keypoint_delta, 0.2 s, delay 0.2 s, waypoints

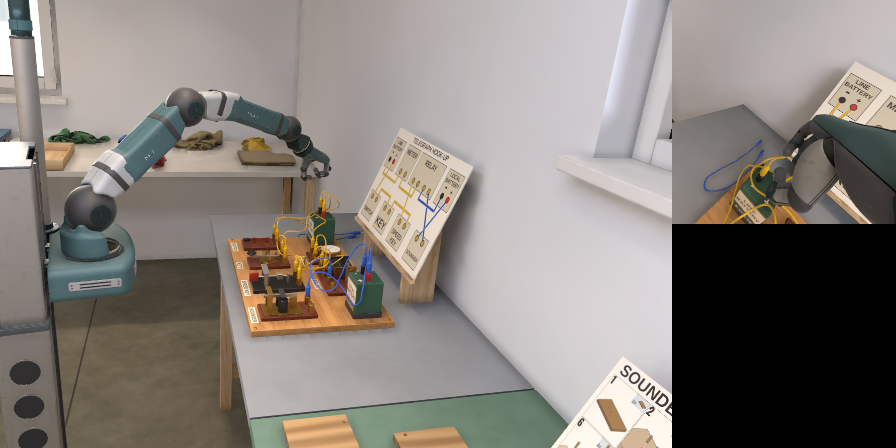R -33 516 1887, -5 96 27, 88 -9 47, 10, tips 17 29 106, 18 65 108, 6 43 74. Base. Camera 755, 2 33 94, 100 -7 0

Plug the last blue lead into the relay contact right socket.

R482627588503504461489508467t500500500i500500500m500500500 B500500500
